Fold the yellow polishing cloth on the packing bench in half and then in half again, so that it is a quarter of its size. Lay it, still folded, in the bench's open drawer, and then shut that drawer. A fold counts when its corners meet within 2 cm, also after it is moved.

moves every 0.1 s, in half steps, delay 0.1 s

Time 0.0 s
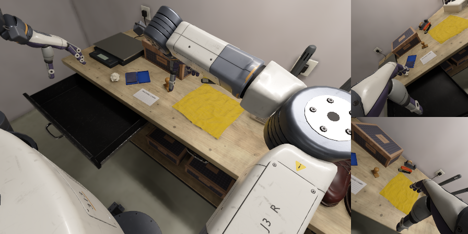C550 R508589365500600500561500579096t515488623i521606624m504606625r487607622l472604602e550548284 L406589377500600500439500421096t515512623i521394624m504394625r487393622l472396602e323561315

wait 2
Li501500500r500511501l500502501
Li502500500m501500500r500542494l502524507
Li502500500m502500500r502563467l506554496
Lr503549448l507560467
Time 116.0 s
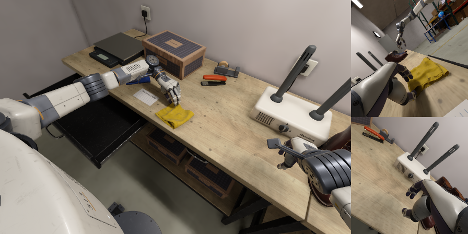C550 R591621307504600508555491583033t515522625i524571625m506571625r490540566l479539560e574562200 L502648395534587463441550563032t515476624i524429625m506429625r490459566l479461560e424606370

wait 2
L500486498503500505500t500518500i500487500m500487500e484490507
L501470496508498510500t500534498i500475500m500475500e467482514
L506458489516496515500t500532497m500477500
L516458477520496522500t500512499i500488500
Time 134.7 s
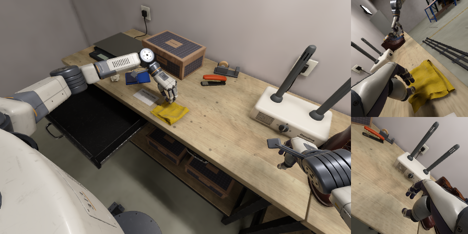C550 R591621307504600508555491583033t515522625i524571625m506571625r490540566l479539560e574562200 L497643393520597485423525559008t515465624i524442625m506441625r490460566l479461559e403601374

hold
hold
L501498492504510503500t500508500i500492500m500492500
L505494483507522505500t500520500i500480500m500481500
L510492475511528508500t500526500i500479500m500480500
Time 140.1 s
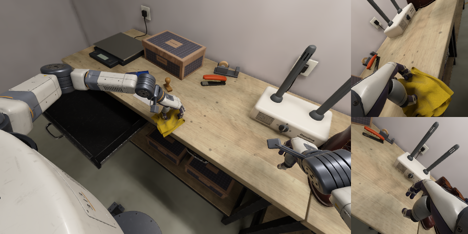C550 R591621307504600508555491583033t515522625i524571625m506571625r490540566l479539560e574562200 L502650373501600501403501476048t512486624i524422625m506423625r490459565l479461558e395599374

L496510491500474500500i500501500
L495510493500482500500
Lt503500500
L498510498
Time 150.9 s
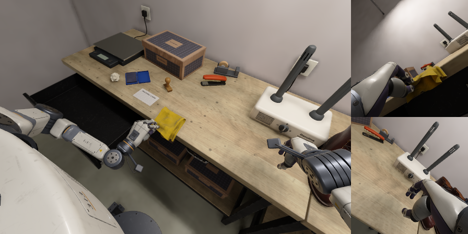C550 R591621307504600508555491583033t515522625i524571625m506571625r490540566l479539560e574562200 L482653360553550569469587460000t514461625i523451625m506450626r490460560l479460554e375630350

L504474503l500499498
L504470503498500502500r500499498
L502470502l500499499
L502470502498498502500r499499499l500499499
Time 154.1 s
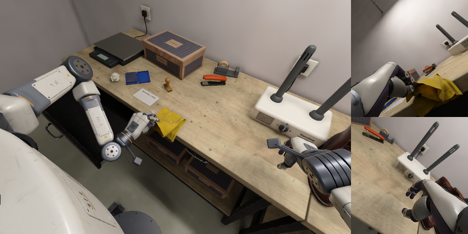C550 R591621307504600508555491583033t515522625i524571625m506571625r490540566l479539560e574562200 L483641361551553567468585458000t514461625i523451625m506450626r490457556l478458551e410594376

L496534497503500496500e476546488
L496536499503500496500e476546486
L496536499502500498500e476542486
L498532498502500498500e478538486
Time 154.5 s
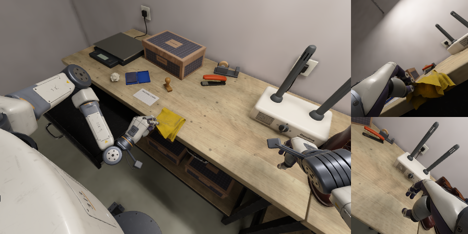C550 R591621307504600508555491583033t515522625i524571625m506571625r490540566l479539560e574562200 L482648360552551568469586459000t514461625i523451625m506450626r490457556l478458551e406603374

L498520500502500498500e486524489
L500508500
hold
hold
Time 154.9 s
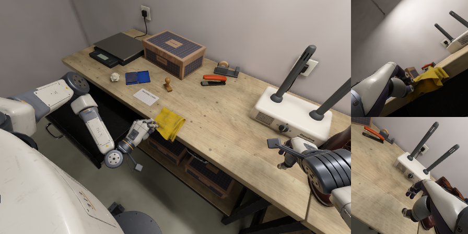C550 R591621307504600508555491583033t515522625i524571625m506571625r490540566l479539560e574562200 L482652360552550569470587460000t514461625i523451625m506450626r490457556l478458551e403608371

hold
L498500498t502488496i499505498e492504499
Lt501498499i501496501m500496500r500501502l500501501e487510496
L498502498t501517500i502478502m500483500r500502506l500501503
L498500498t501529500i500467500m500465500l501503506e485510495
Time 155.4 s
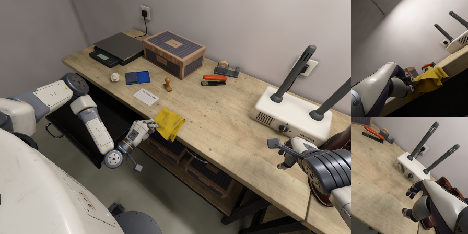C550 R591621307504600508555491583033t515522625i524571625m506571625r490540566l479539560e574562200 L482652360552550569470587460000t514460625i524450626m506449626r490457556l478459551e401609371

L498500498t500529500i499471499m500472500r500501507l501502507e481512494
L498502498m500483499r500501505e483512493
L498502498i499494499e485512493
Le485510493
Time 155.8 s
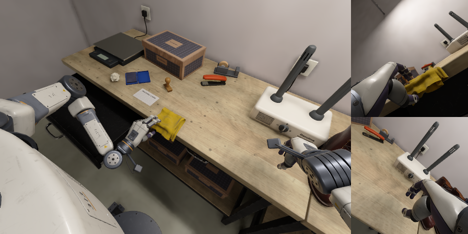C550 R591621307504600508555491583033t515522625i524571625m506571625r490540566l479539560e574562200 L481652359552550569470587460059t515490625i524416626m506417626r490460565l479461559e398611370

L498502498
Le487510494
L496502497
Le483510493
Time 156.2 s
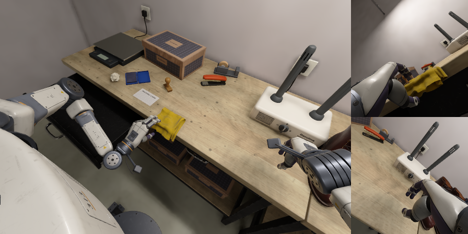C550 R591621307504600508555491583033t515522625i524571625m506571625r490540566l479539560e574562200 L481653359553550569470587460063t515492625i523415625m506415626r490460566l479461559e396613368

L498500498
Le485510493
hold
hold
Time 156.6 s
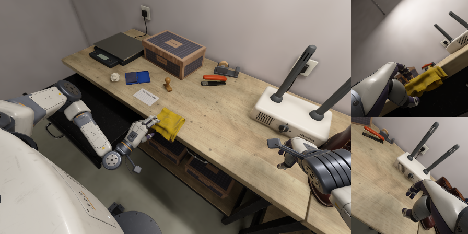C550 R591621307504600508555491583033t515522625i524571625m506571625r490540566l479539560e574562200 L481653359552550569470587460063t515492625i523415625m506415626r490460566l479461559e393615367

L500500500
hold
hold
L500490500495500505500t500496500i500505500m500505500
L502478500488500510500e479488502
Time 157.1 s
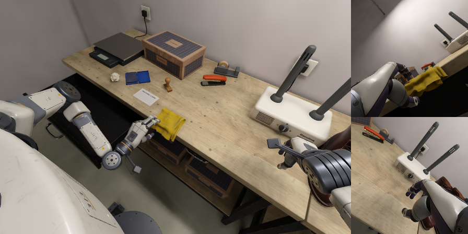C550 R591621307504600508555491583033t515522625i524571625m506571625r490540566l479539560e574562200 L481653358552551569469586460062t515492625i523415625m506415626r490460566l479461559e393616367

L506466503481500515500i500505500m500505500e471484503
L506460503474500520500t500497500i500503500m500503500
L507456505472500521500t500496500
L511456506469500523500
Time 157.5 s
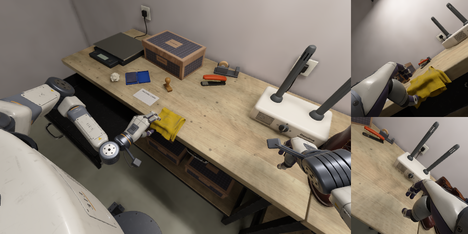C550 R591621307504600508555491583033t515522625i524571625m506571625r490540566l479539560e574562200 L481646359545566560460575447052t515488625i523421625m506421626r490460566l479461559e388612368

L515458509469500523500t500497499i500503500m500503499
L518460511469500523500t500500499i501500500m500501500e510450522
L522468514469500523500t499500500e518450522
L529476517469500523500t500500501i500499500m500499500
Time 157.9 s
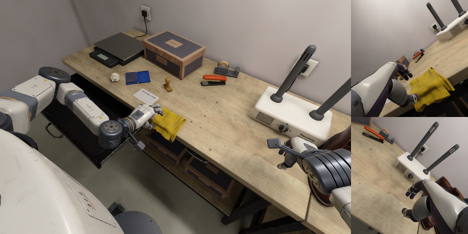C550 R591621307504600508555491583033t515522625i524571625m506571625r490540566l479539560e574562200 L484638360533584543449554433048t515485624i524422625m506423625r490460566l479461559e388603372

L532486524469500525500
L536496527469500525500
L534504526469500523500t500500499
L534510524469500523500
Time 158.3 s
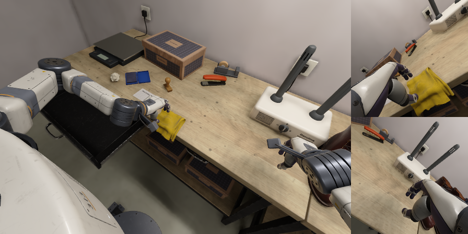C550 R591621307504600508555491583033t515522625i524571625m506571625r490540566l479539560e574562200 L491636364517596523442529424048t515485625i524421625m506422625r490460566l479461559e394595375

L532514524469500523500e533478508
L530518524472500521500e533484506
L526520523481500513500e526492503
L521522518491500506500
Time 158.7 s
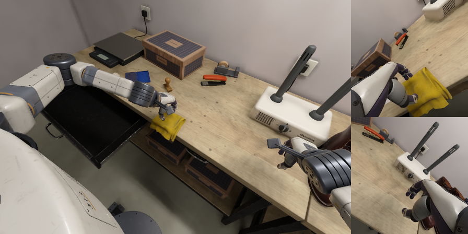C550 R591621307504600508555491583033t515522625i524571625m506571625r490540566l479539560e574562200 L497640369502600503439503421048t515485624i524421625m506422625r490460566l479461559e401591377

L512514510
hold
hold
hold
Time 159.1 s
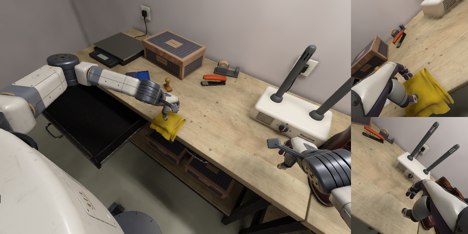C550 R591621307504600508555491583033t515522625i524571625m506571625r490540566l479539560e574562200 L499642371500600500439500421048t515485624i524421625m506422625r490460566l479461559e404591377

L500516500
L502530500
L500534500500500498500
L500528500
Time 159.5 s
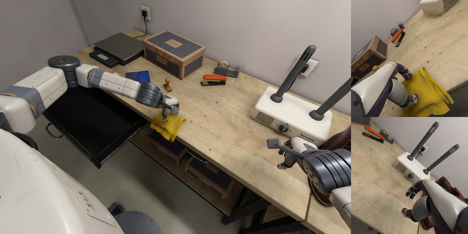C550 R591621307504600508555491583033t515522625i524571625m506571625r490540566l479539560e574562200 L499646371500600500439500421048t515485624i524421625m506422625r490460566l479461559e404593376

L500522500
L500518500
L500510500
L500504500
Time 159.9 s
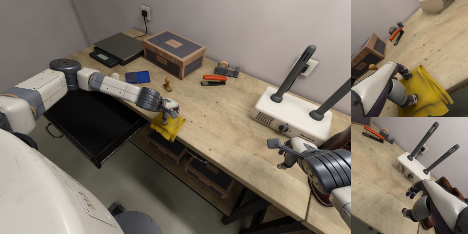C550 R591621307504600508555491583033t515522625i524571625m506571625r490540566l479539560e574562200 L499650371501600501439501421048t515485624i524421625m506422625r490460566l479461559e403595376

hold
Lt500500501
Li500501500
hold
L501504504
L505504507
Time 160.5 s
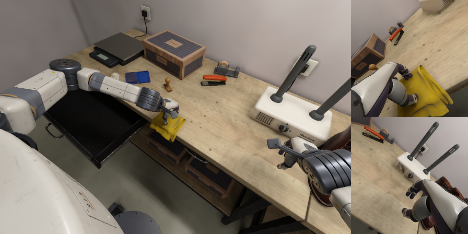C550 R591621307504600508555491583033t515522625i524571625m506571625r490540566l479539560e574562200 L499650371501600501439501421048t515485625i524422625m506422625r490460566l479461559e403596376

L506504509t500499500
L508504512
hold
Lt501497499i500499500
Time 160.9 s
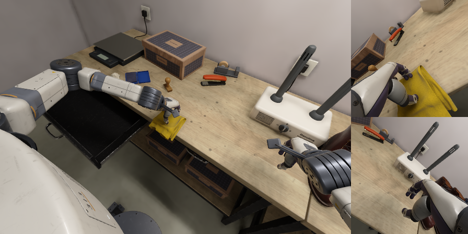C550 R591621307504600508555491583033t515522625i524571625m506571625r490540566l479539560e574562200 L500650372501600500439501421049t515486625i524423625m506422625r490460566l479461559e404595376

hold
hold
Li500499500m500499501
hold
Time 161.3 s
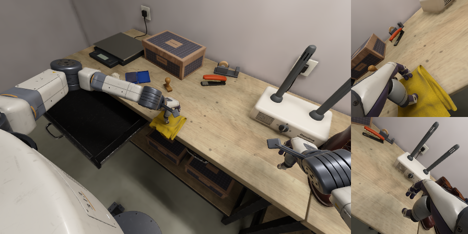C550 R591621307504600508555491583033t515522625i524571625m506571625r490540566l479539560e574562200 L500650372501600501439501421047t515484624i524422625m506422625r490460566l479461559e404596376

hold
Li500499500
Lm500498500
hold
L500496502
L498480500502500498500t500500501
L494466497509500496500
L487462492519500487500t500501500m500501500e483486503
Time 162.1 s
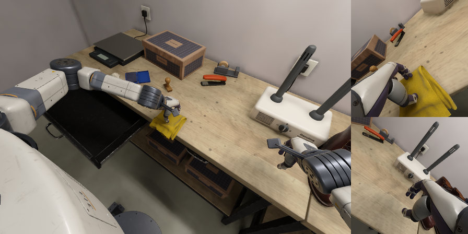C550 R591621307504600508555491583033t515522625i524571625m506571625r490540566l479539560e574562200 L500648372502600502439503421048t515484624i524421625m506421625r490460566l479461559e404595376

L480466486526500480500
L473474483529500477500i500501500
L469482480531500477500
L467492480531500477500
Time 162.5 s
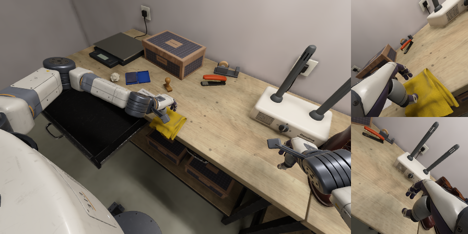C550 R591621307504600508555491583033t515522625i524571625m506571625r490540566l479539560e574562200 L496641370516597520441526423048t515484624i524422625m506422625r490460566l479461559e398594376

L465496478531500477500
L463500477531500477500
L463502477531500477500e468528486
L465506478531500477500e472528487
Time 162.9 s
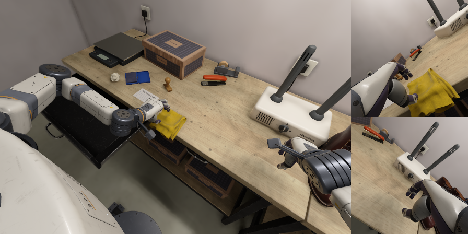C550 R591621307504600508555491583033t515522625i524571625m506571625r490540566l479539560e574562200 L489640366531586541448552432048t515485624i524422625m506422625r490460566l479461559e391600373

L465510481531500477500e475530483
L467518482533500475500
L470526485533500475500
L476532488531500477500
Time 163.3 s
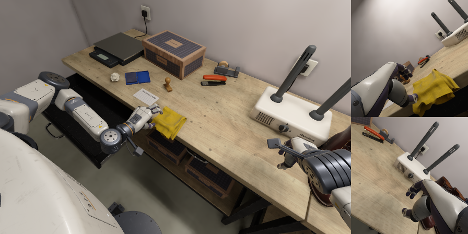C550 R591621307504600508555491583033t515522625i524571625m506571625r490540566l479539560e574562200 L482642363545567559459574447048t515485624i524422625m506422625r490460566l479461559e385607370

L481532491526500480500
L487530492519500485500
L491524494512500492500
hold
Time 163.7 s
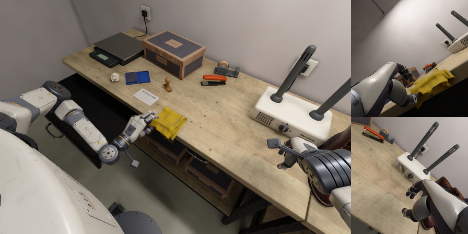C550 R591621307504600508555491583033t515522625i524571625m506571625r490540566l479539560e574562200 L479648361552551569469586460048t515485624i524422625m506422625r490460566l479461559e384615365

hold
hold
hold
L507502507e507494505
L514504515e511494506
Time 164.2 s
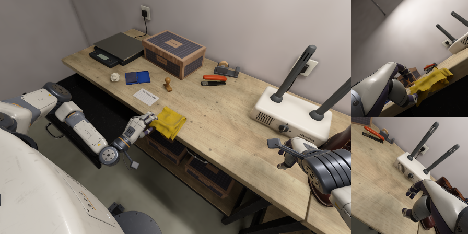C550 R591621307504600508555491583033t515522625i524571625m506571625r490540566l479539560e574562200 L479648361552550569470587461048t515485624i524422625m506422625r490460566l479461559e384616365

L517506517e511496506
L515502517
L515498517
L514496515
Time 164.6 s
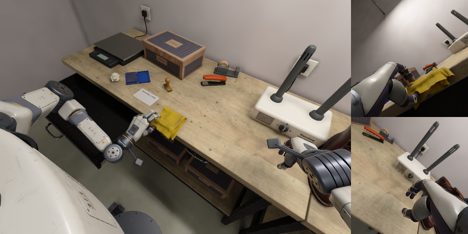C550 R591621307504600508555491583033t515522625i524571625m506571625r490540566l479539560e574562200 L482649365552550569470587461048t515485624i524422625m506422625r490460566l479461559e386615366

L509490508
L502482502
L498476500498502500500
L498476500
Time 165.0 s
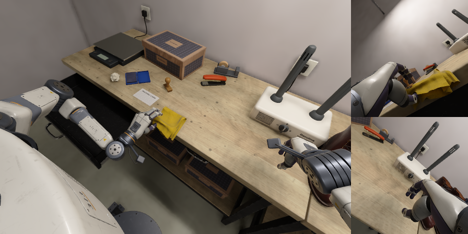C550 R591621307504600508555491583033t515522625i524571625m506571625r490540566l479539560e574562200 L483647366552550569469587461048t515485624i524422625m506422625r490460566l479461559e387614366

L502476500
L502480502
L502486502
hold
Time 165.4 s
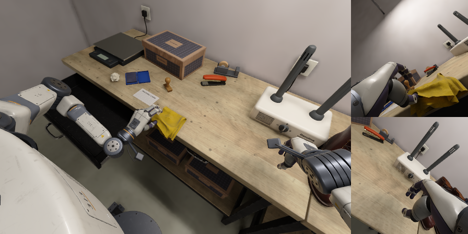C550 R591621307504600508555491583033t515522625i524571625m506571625r490540566l479539560e574562200 L484642366553550568469586460048t515485624i524422625m506422625r490460566l479461559e385612367

L500500500
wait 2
L500504498500498500500t500495500i500505500m500505500
L498506498
L498506498i500505500m500505500e506500501
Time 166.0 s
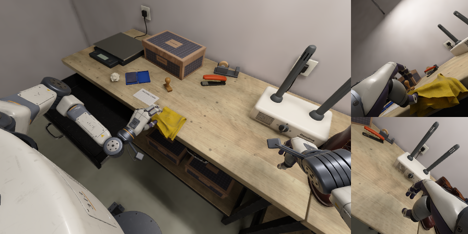C550 R591621307504600508555491583033t515522625i524571625m506571625r490540566l479539560e574562200 L484642366553550569469586460046t515484624i524423625m506423625r490460566l479461559e385612367

L498506498t500496500i500505500m500505500
L498506498i500505500m500505500
L496506497t500496500i500505500m500505500
L498506498t500496500i500505500m500505500
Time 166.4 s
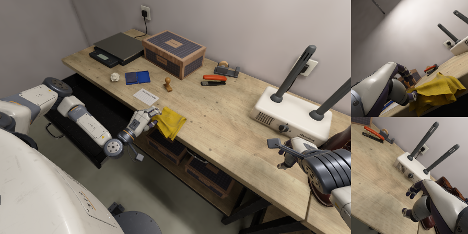C550 R591621307504600508555491583033t515522625i524571625m506571625r490540566l479539560e574562200 L483643366553550569470586460033t515478624i524431625m506430625r490460566l479461559e386612367

L498506498t500496500i500505500m500505500
L498506498t499496500i500505500m500505500
L498506498t499496500i500505500m500505500
L498506498t500496500i500505500m500505500
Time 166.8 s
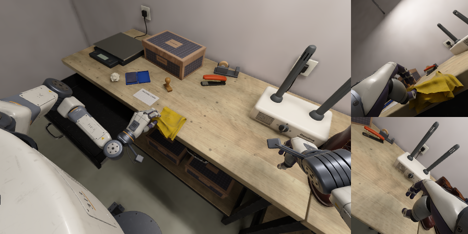C550 R591621307504600508555491583033t515522625i524571625m506571625r490540566l479539560e574562200 L483644365552550569470586460022t515474624i524437625m506436625r490460566l479461559e386613367

L498506498498500502500t500496500i500505500m500505500
L498506500t500495500i500505500m500505500
L498506500498500502500t500495500i500505500m500505500
L498506498497500504500t500495500i500506500m500506500
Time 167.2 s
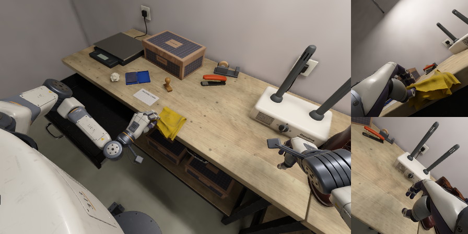C550 R591621307504600508555491583033t515522625i524571625m506571625r490540566l479539560e574562200 L482646365552551568469586459011t515469624i524443626m506443626r490460566l479461559e386613367

L500506498t500495500i500506500m500506500
L500504498498500502500t500495500i500506499m500506500
L498504500496500501500t500495500i500505499m500505500
L498504500495500503500t500495500
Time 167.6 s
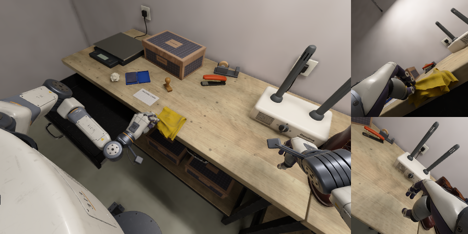C550 R591621307504600508555491583033t515522625i524571625m506571625r490540566l479539560e574562200 L482647364551553567468585458000t515463625i524450626m506450626r490460566l479461559e386613366

L500502500t500493500m500503499
Lt500494499i499502499m500504498
Lt501490497i498504499m499506497r500500499l500500499
Lt501486495i498506498m499508496r500500497l501500497
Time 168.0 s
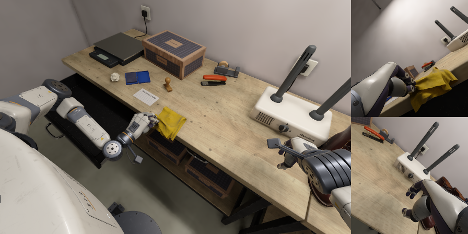C550 R591621307504600508555491583033t515522625i524571625m506571625r490540566l479539560e574562200 L482648364550555566466583456000t515463626i524452625m507450627r490460566l479461559e385613366

hold
Lr500500497l501499497
L500498500r500500497
L500490500l500499498
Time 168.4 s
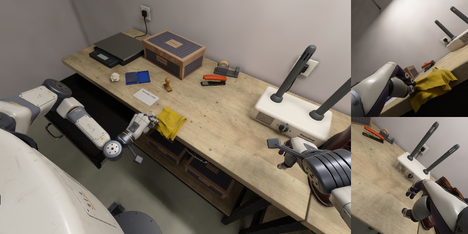C550 R591621307504600508555491583033t515522625i524571625m506571625r490540566l479539560e574562200 L482648364550555566466583456000t515463626i525453625m508451627r490460562l479461556e385613366

L498482498r500500497l500500498
L496476497498500502500l500500498
L497474495r500499497l500499498e499486508
L497474493l500499498
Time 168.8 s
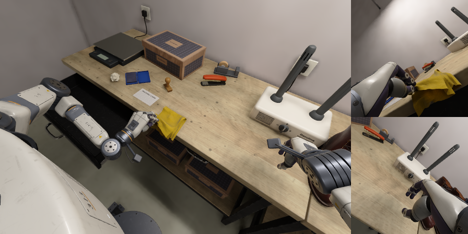C550 R591621307504600508555491583033t515522625i524571625m506571625r490540566l479539560e574562200 L482644364550556566466583455000t515463626i525453625m508451627r490460559l479460553e384612367

L497476491r500499498
L496476491r500499499l500499499
L496480491r500499499
L497488493r500499499
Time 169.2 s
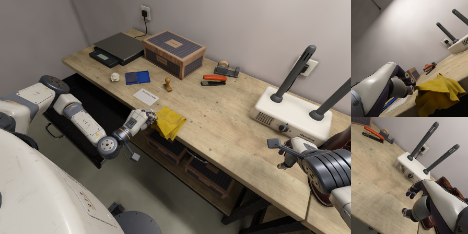C550 R591621307504600508555491583033t515522625i524571625m506571625r490540566l479539560e574562200 L481639362550556566466583455000t515463626i525453625m508451627r490459557l478459551e384610368

Lr499499499
hold
hold
hold
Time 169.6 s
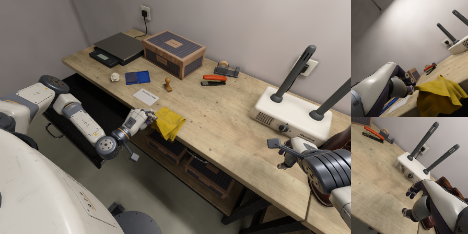C550 R591621307504600508555491583033t515522625i524571625m506571625r490540566l479539560e574562200 L481638361550556566466583455000t515463626i525453625m508451627r490458556l478458551e384610368

Lr500499500
hold
hold
hold
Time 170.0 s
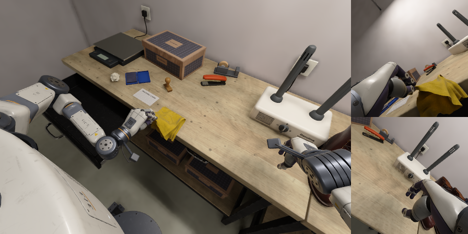C550 R591621307504600508555491583033t515522625i524571625m506571625r490540566l479539560e574562200 L481638361550556566466583455000t515463626i525453625m508451627r490457556l478458551e384610368

L511500506498500502500
L524502514493500505500
L533504518491500506500
L535506519491500506500e527492509
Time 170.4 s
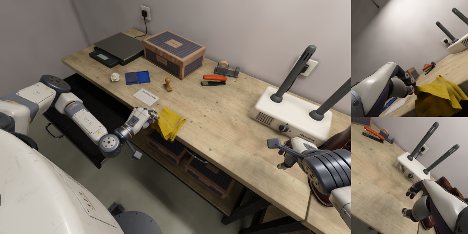C550 R591621307504600508555491583033t515522625i524571625m506571625r490540566l479539560e574562200 L484638363549559564464580453000t515463626i525453625m508451627r490457556l478458551e385610368

L534514516491500506500e527492509
L528522515491500506500
L519526509493500505500
L509528506497500504500
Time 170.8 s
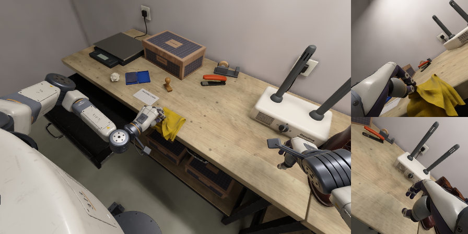C550 R591621307504600508555491583033t515522625i524571625m506571625r490540566l479539560e574562200 L490642367546566560460575448000t515463626i525453625m508451627r490457556l478458551e390609370

L504526503
L502518500
L500510500
L500504500498500500500
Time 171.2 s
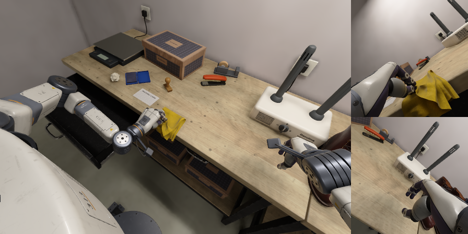C550 R591621307504600508555491583033t515522625i524571625m506571625r490540566l479539560e574562200 L491646367545567559460575447000t515463626i525453625m508451627r490457556l478458551e391611369

hold
hold
hold
L500504500
L500508500
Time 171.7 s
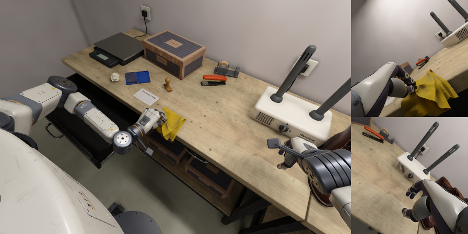C550 R591621307504600508555491583033t515522625i524571625m506571625r490540566l479539560e574562200 L491647367545567559460574447000t515463626i525453625m508451627r490457556l478458551e391611369

L500510500
L500508500
L500510500
L500510500
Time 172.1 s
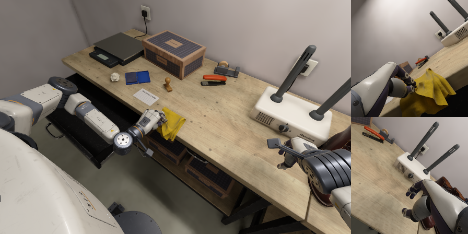C550 R591621307504600508555491583033t515522625i524571625m506571625r490540566l479539560e574562200 L491649367545567559460574447000t515463626i525453625m508451627r490457556l478458551e391612369

L498510500
L500500500
hold
L500500502
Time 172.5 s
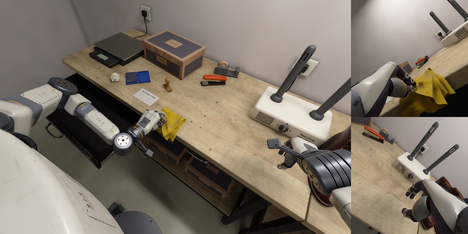C550 R591621307504600508555491583033t515522625i524571625m506571625r490540566l479539560e574562200 L491649367545567559460574447000t515462625i525453625m508451627r490457556l478458551e391612368

hold
hold
hold
L500504500
L500506500
